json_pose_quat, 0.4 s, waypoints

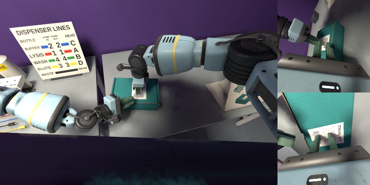R 502 21 99, 2 4 -100, 100 2 2, 28. L 420 49 125, 63 -70 -32, -46 -1 -89, 14. Base. Head 2 56. Camera 145 2 593, 56 2 -83, 4 -100 0
{"right": {"position": [0.502, 0.021, 0.099], "rotation": [0.009, -0.699, -0.715, -0.022], "gripper": 0.028}, "left": {"position": [0.420, 0.049, 0.125], "rotation": [0.110, -0.420, 0.696, -0.572], "gripper": 0.014}, "base": [0.000, 0.000, 0.000], "head": [0.036, 0.972]}

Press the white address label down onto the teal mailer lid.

{"right": {"position": [0.500, 0.020, 0.083], "rotation": [0.014, -0.700, -0.714, -0.017]}, "left": {"position": [0.407, 0.076, 0.131], "rotation": [0.109, -0.420, 0.694, -0.575]}}
